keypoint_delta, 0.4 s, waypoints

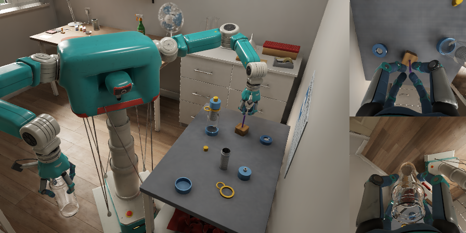R -335 614 493, -1 100 0, 48 0 88, 51, tips 0 -32 122, 33 0 122, 0 32 122, -31 0 122. L 351 660 971, 0 100 0, -90 0 -44, 18, tips 0 19 120, 13 0 118, 0 -12 119, -13 0 118. Base. Camera 810, 1 58 81, 100 -1 0

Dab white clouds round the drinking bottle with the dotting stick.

R500499500507501512493501487t500531485i458500475m502459475r540500476 L505515530486500493514500507t500504504i511500504m500489504r489500504 B500500500
